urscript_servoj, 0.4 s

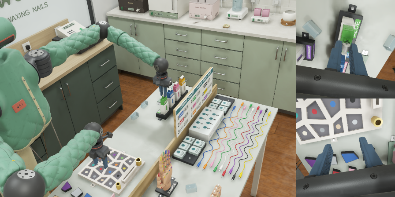R joints 94 31 -115 129 -103 70 23, 513 -21 149, 0 0 -100, 98 -21 0, 50. L joints 84 81 -99 106 84 -76 -77, 654 598 170, 1 0 -100, -97 23 -1, 15. Torso joints 825. Base. Camera 1162 -902 1246, -31 76 -57, 94 32 -9
servoj([1.6347, 0.5358, -2.0142, 2.2598, -1.8046, 1.2230, 0.3976]) # right
rq_move(138) # right
servoj([1.4670, 1.4134, -1.7215, 1.8512, 1.4726, -1.3194, -1.3470]) # left
rq_move(220) # left
set_torso([0.825])
set_base([0.000, 0.000, 0.0000])

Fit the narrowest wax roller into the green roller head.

servoj([1.4589, 1.4109, -1.7237, 1.8471, 1.4691, -1.3092, -1.3474]) # left
rq_move(228) # left
set_base([0.000, 0.000, -0.0001])
